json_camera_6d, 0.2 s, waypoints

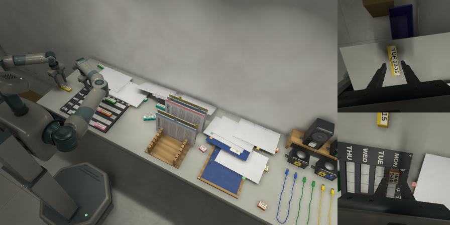R -636 -193 1865, -2 63 77, 47 -68 57, 35. L -875 -242 1889, -2 63 77, 47 -68 57, 54. Base. Camera 1387, 2 -63 -77
{"right": {"position": [-0.636, -0.193, 1.865], "rotation": [-0.881, -0.375, 0.289, 0.473, -0.675, 0.566], "gripper": 0.035}, "left": {"position": [-0.875, -0.242, 1.889], "rotation": [-0.884, -0.372, 0.283, 0.467, -0.679, 0.567], "gripper": 0.054}, "base": [0.000, 0.000, 0.000]}

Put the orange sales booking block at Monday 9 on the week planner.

{"right": {"position": [-0.636, -0.191, 1.867], "rotation": [-0.877, -0.381, 0.295, 0.481, -0.671, 0.564], "gripper": 0.000}, "left": {"position": [-0.875, -0.241, 1.889], "rotation": [-0.884, -0.373, 0.282, 0.467, -0.679, 0.567], "gripper": 0.054}, "base": [0.000, 0.000, 0.000]}
